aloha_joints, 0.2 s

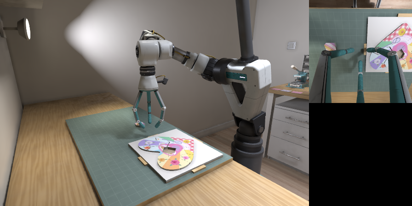R joints 135 30 -105 115 114 -80 14, 569 -34 867, 0 1 -100, 40 92 1, 47, tips 0 -30 199, 26 15 199, -26 15 199. Torso joints 157. Base. Camera 850 628 1169, -40 -87 -28, -90 43 -3
[2.363, 0.518, -1.827, 2.009, 1.982, -1.396, 0.236, 0.27, 0.000, -0.030, 0.199, 0.026, 0.015, 0.199, -0.026, 0.015, 0.199, 0.157, 0.000, 0.000, 0.000]

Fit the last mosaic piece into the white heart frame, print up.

[2.377, 0.663, -1.875, 2.067, 1.958, -1.418, 0.304, 0.27, 0.000, -0.030, 0.199, 0.026, 0.015, 0.199, -0.026, 0.015, 0.199, 0.159, 0.000, 0.000, 0.000]
